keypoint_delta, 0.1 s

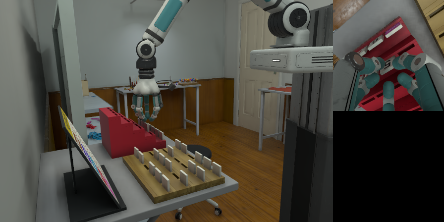R -81 225 932, -2 100 -1, -90 -2 -43, 29, tips 0 -22 146, 22 -7 147, 13 18 147, -13 19 147, -22 -7 147. Camera 324, -1 22 98, 100 3 0

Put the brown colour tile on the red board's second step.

R519497467505499501497500498t500500500i500500500m500500500r500499500l500500500
